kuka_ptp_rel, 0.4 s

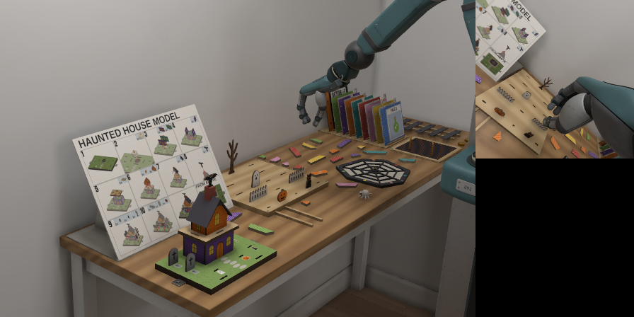R joints 92 15 122 2 -3, 53 -518 1038, -4 -6 -100, 1 -100 6, 15, tips 15 32 125, 22 61 126, 4 62 126. Torso joints 674. Base. Camera 1647 499 1620, -73 -58 -35, -63 77 3

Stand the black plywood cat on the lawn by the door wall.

PTP_REL {A1 -0.07, A2 0.00, A3 0.00, A4 -0.01, A5 0.03}
GRIP(15.3)
SET_base({forward -54.6, left 0.0, turn_left -0.14})
